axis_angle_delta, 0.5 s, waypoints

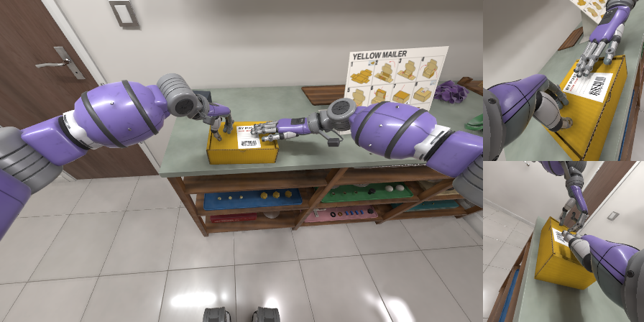R 575 -123 905, 10 30 -95, 28 91 31, 24, tips 55 104 75, 26 143 98, -3 144 111, -18 142 101. L 590 63 951, 7 -4 -100, -83 55 -8, 27, tips 15 -26 124, 24 -68 125, 6 -67 125, -10 -40 66. Base. Head 0 50. Camera 159 0 1317, 64 0 -77, 0 -100 0

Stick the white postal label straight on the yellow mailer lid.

right position: -4.1 0.7 -1.5; rotation: -0.07 0.79 0.60 0.8; gripper: 2.7; thumb: 0.0 0.0 0.0; index: 0.0 0.0 0.0; middle: 0.3 0.4 -0.4; ring: 0.0 0.3 -0.4
left position: 0.0 0.0 -0.5; rotation: -0.33 -0.84 0.44 0.2; gripper: 2.5; thumb: 0.0 -0.1 0.0; middle: 0.0 0.0 0.0; ring: 0.0 0.0 -0.1
base: 0.0 0.0 0.0
